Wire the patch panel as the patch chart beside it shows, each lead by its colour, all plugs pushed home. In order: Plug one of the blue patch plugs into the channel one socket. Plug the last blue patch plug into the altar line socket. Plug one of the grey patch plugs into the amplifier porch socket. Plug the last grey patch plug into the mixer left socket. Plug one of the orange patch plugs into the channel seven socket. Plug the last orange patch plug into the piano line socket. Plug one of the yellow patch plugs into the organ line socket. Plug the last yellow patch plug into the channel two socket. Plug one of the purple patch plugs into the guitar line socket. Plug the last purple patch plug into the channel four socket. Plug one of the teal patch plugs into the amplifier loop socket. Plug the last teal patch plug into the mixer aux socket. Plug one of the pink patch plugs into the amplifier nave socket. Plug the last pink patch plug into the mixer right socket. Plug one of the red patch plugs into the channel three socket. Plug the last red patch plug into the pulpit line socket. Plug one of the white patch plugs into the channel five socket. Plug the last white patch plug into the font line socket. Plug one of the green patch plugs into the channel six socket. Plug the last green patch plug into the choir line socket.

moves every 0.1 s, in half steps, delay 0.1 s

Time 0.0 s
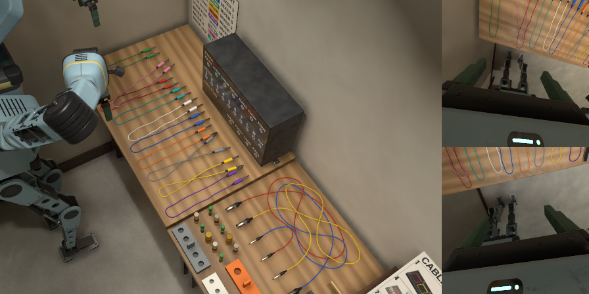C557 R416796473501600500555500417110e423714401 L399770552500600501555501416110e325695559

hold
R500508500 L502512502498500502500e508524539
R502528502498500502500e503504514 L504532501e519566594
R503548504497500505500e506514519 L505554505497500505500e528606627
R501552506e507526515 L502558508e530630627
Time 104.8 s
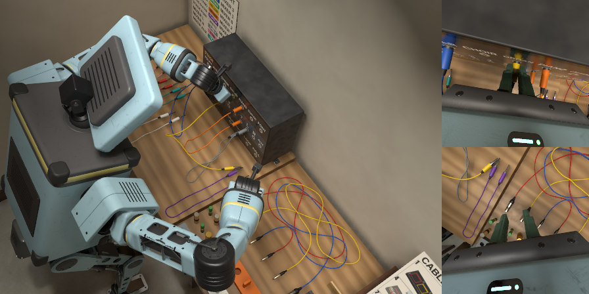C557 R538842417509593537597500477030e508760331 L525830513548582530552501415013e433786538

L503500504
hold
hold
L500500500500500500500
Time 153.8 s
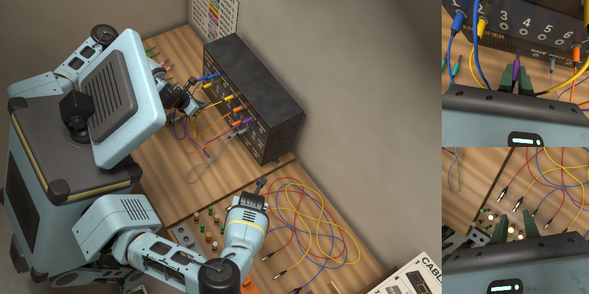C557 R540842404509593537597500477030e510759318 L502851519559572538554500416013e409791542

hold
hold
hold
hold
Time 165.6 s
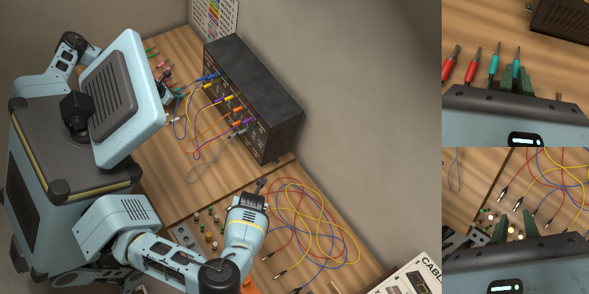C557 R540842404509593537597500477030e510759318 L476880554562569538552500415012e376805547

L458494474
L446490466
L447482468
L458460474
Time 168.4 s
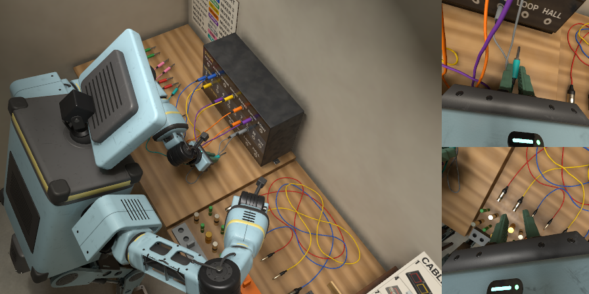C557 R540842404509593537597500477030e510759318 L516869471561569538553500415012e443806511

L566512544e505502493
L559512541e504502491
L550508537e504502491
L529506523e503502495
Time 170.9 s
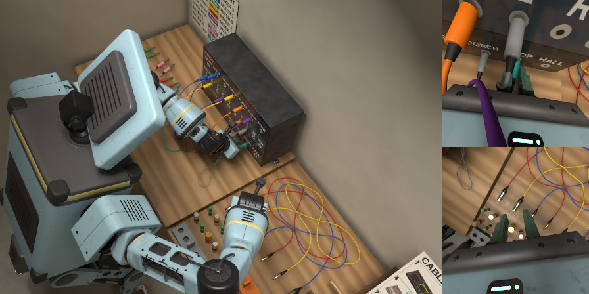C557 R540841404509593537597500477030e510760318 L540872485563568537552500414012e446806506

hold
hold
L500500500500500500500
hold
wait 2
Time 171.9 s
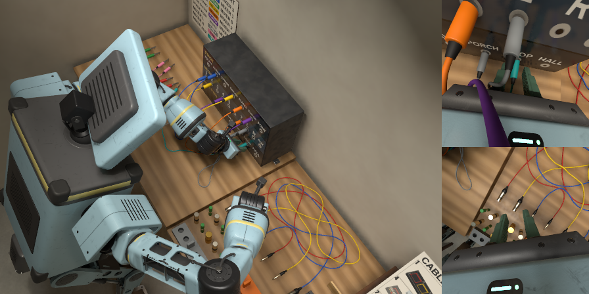C557 R540842404509593537597500477030e510760318 L540872485563568538552500414029e446807506

L498500500
L487486495
L469466486500498500500
L442458477497496505500
L418462470492496512500e483468538
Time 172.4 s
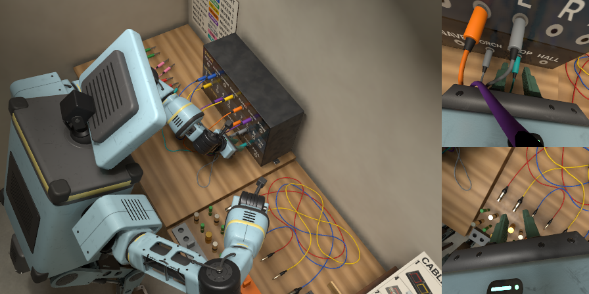C557 R540842404509593537597500477030e510760318 L533866482562569538553499415029e444804510

L396476470486496521500e476472544
L380490471483494528500e470482545
L374500474482494530500e468492543
L373500477480494531500e466496542
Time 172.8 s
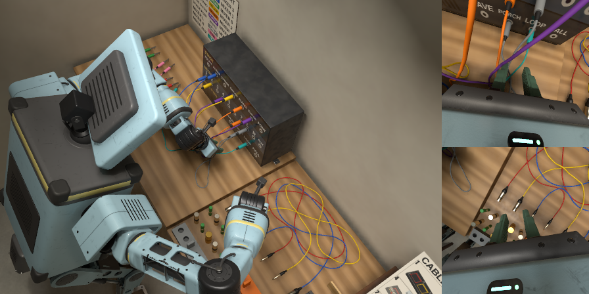C557 R540842404509593537597500477030e510760318 L509863476548582531556499417029e438799520

L371500487479490529500e458498545
L372498503481488526500e449500549
L376498525484488524500e434500556
L380500545486486521500e420496561
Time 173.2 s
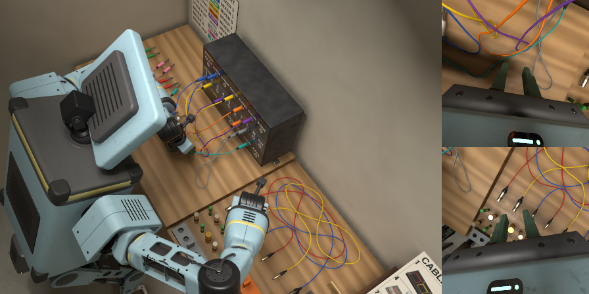C557 R540842404509593537597500477030e510760317 L485862476532592523561499421029e431799528

L388500563489484515500e403492564
L398498580492482510500e388490563
L413496587495482507500e386486554
L426498588497484505500e384484544
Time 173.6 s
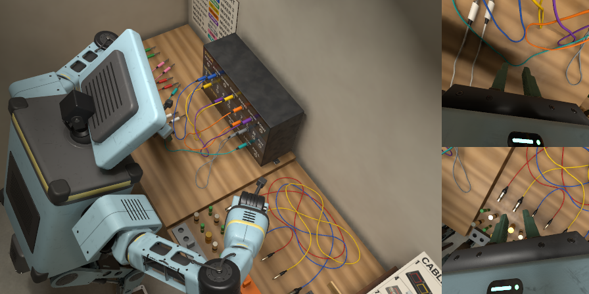C557 R540842404509593537597500477030e510760318 L461862493520596519571499430029e404797544

L439498590498484502500
L445498593500484502500
L451498602502484500500
L455498613505484497500
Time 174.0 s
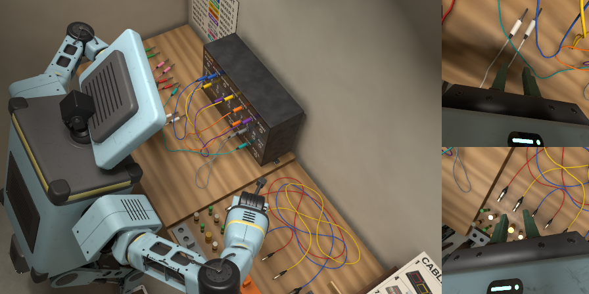C557 R540842404509593537597500477030e510760318 L449861513517596521579500438029e379794549

L472496622509484496500e412484499
L493496626513484493500e440482498
L526498619518488488500
L556500607522492487500
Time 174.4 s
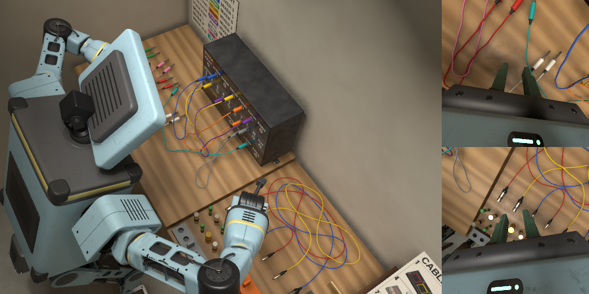C557 R540842404509593537597500477030e510760318 L446861537519594530585500447029e366791549

L581500596524494485500
L591504588525496485500
L582522571522496487500e565516499
L562544555516496491500e560520496
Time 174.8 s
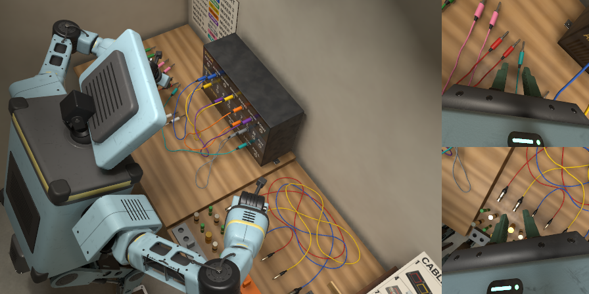C557 R540842404509593536597500477030e510760318 L462862557526585546587500450029e373793549

L538558537509496494500
L520562520
L508542509500498500500
L504516501
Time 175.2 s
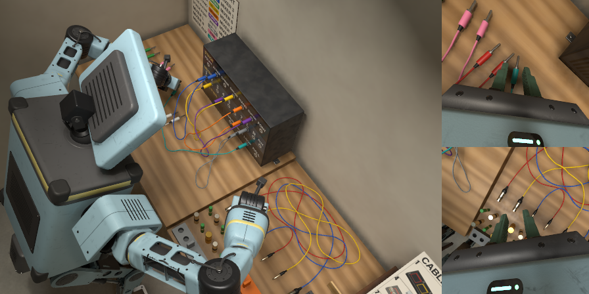C557 R540842404509593536597500477030e510760318 L469873564527582551588500453029e383798548

hold
hold
L500502498
hold
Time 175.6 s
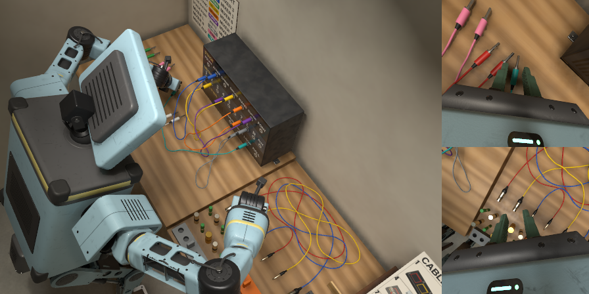C557 R540842404509593537597500477030e510760318 L470874565527582551588500453029e384799548

hold
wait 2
L498508492511500496497
L497512484520502490495
L496514480524502487500
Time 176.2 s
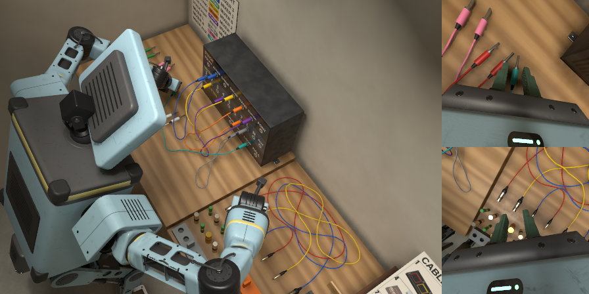C557 R540842404509593537597500477030e510760318 L470875564528580553588500453026e384800548

L497510484524502487500
L498508488514500491500
L499502496505500497500
hold
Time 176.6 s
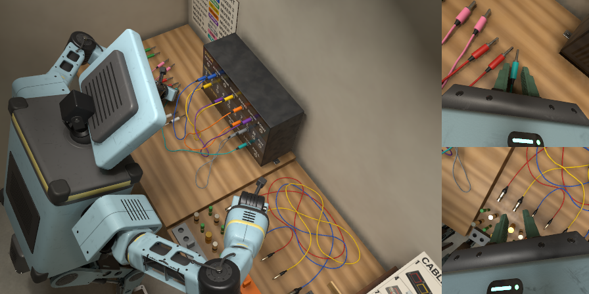C557 R540842404509593537597500477030e510760318 L469877560535568564588500452024e384805547

hold
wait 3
L500498502
hold
hold
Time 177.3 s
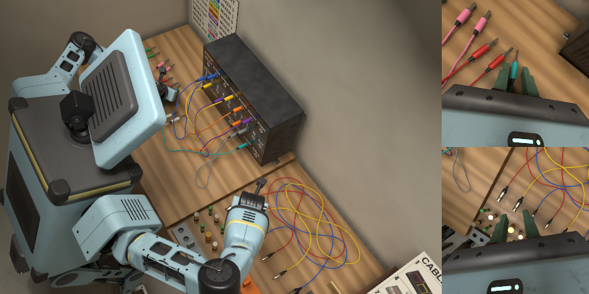C557 R540842404509593537597500477030e510760318 L469877561535568564588500452024e384805547

hold
L500504500
L500506500
L500510498
L500510498
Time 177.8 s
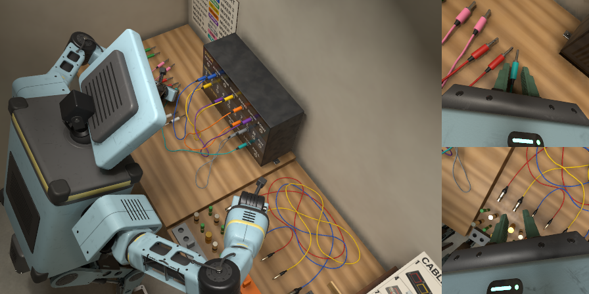C557 R540842404509593537597500477030e510760318 L469878561535568564588500452024e384805547

L500512500e506500499
L498512502e506500499
L500510500e504502499
L500512498
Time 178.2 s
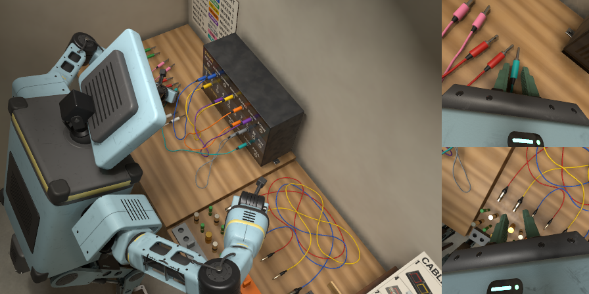C557 R540842404509593537597500477030e510760318 L469880561535568564588500452024e385806546

L500512500
L500500500
hold
hold
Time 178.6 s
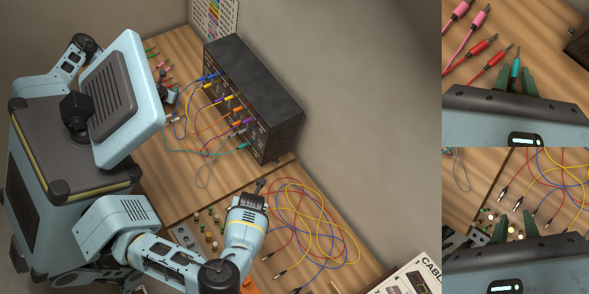C557 R540842404509593537597500477030e510760318 L469881560535568564588500452024e385806546

hold
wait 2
L500500502500500498476
hold
L500500500
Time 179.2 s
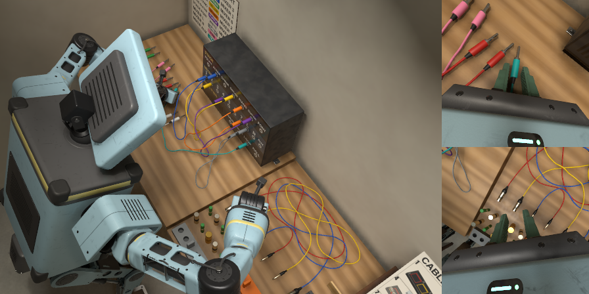C557 R540842404509593537597500477030e510760318 L469881561535568564588500452022e385806546

hold
hold
hold
L500472500
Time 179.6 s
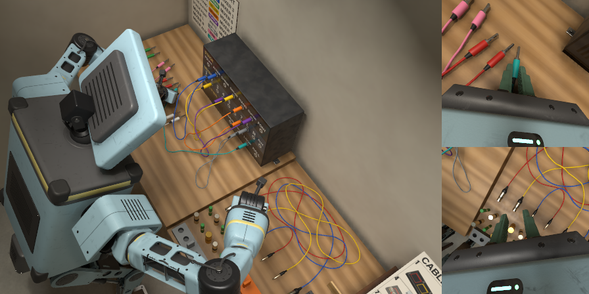C557 R540842404509593537597500477030e510760318 L469881561535568564588499452012e385806546

L502442498500502500500
L501418496498504502500
L499410486495506503500e478454511
L497402466489506506500e482448510
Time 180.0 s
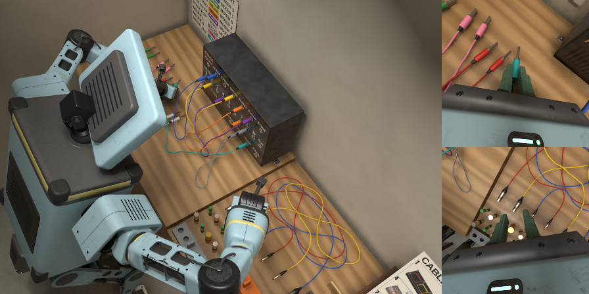C557 R540842404509593537597500477030e510760318 L469867560536569563587500450012e380799548

L495402444482508512500e487450507
L495404425476508515500e497452505
L493408416475508517500
L494410411473508518500
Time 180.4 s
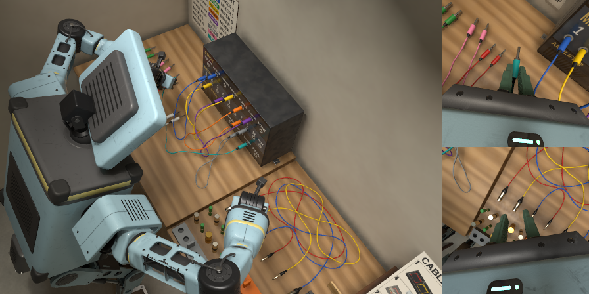C557 R540842404509593537597500477030e510760318 L467847547534579551584500445012e379789549

L498410409473508518500
L505414405475508517500
L516422399479510517500e569454488
L530432396483510516500e586454481
